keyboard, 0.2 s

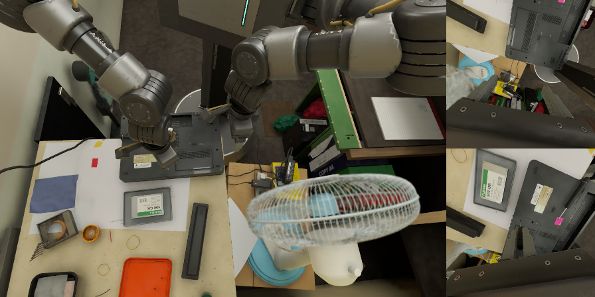R -105 671 230, 0 100 0, -61 0 79, 10. L 91 601 296, 0 100 0, -11 0 99, 92. Base. Camera 1529, 9 92 37, 99 -10 0

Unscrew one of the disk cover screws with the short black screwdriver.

R> w1 q5 x10
